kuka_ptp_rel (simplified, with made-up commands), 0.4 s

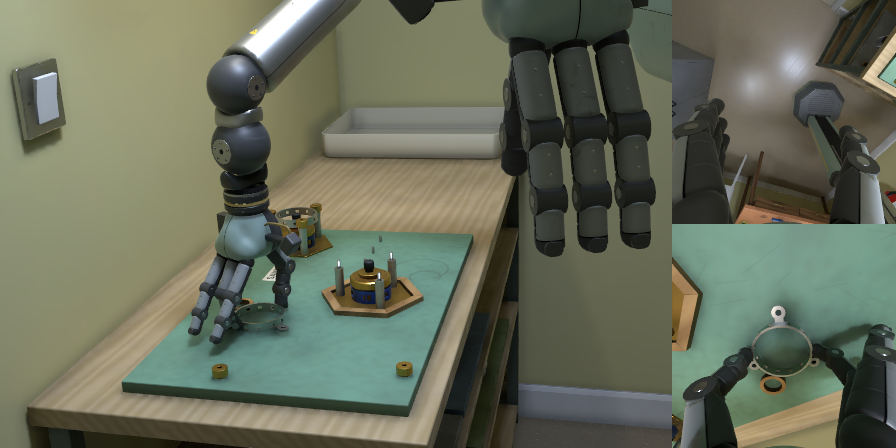R joints 84 29 -116 75 -61 2 94, 582 -232 37, 0 -1 -100, 73 69 -1, 66, tips 0 -45 145, 23 95 136, 0 38 146, -23 92 137. L joints 0 130 4 126 -66 34 -135, 379 412 382, 0 0 -100, 0 -100 0, 126, tips 0 76 145, 23 -74 147, 0 -74 147, -23 -74 147. Torso joints 857. Base. Camera 543 924 540, -6 -95 -32, -99 9 -6

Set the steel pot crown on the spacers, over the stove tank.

R: PTP_REL {A1 4.31, A2 8.99, A3 3.11, A4 15.95, A5 -5.22, A6 -3.74, A7 15.14}
R: GRIP(50.8)
R: SET_index({index_x 0.0, index_y -2.7, index_z 2.1})
R: SET_middle({middle_x 0.0, middle_y -0.9, middle_z -0.8})
R: SET_ring({ring_x 0.0, ring_y -7.0, ring_z 3.6})
L: PTP_REL {A1 -0.03, A2 -0.16, A3 -0.10, A4 0.21, A5 0.10, A6 -0.30, A7 0.15}
SET_torso({t1 2.0})
